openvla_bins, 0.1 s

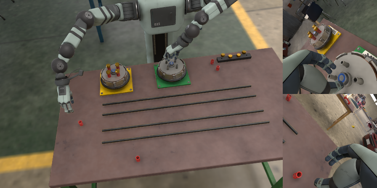R -332 58 1144, 9 62 78, 4 78 -63, 40, tips 13 13 105, 20 65 105, 5 65 105, -9 34 56. L 169 -197 1326, 9 62 78, 99 -13 -1, 27, tips 12 -20 105, 20 -59 105, 5 -59 105, -8 -34 55. Base. Camera 1052, -9 -62 -78

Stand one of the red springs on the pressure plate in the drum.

128 128 128 128 128 128 126 128 128 128 128 128 128 128 128 128 128 128 128 128 128 128 128 128 128 132 128 137 128 126 119 127 127 137 116 128 128 128 128 128 128
